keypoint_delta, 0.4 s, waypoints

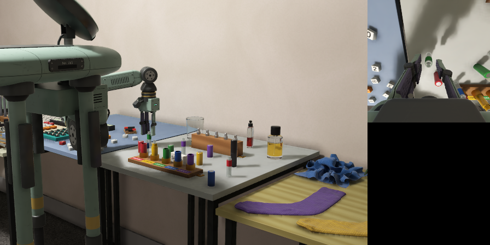R -150 436 2019, 0 100 0, 75 0 -67, 34. Base. Camera 512, 0 19 98, 100 0 0

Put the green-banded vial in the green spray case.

R500506500525500477475500523 B499500500
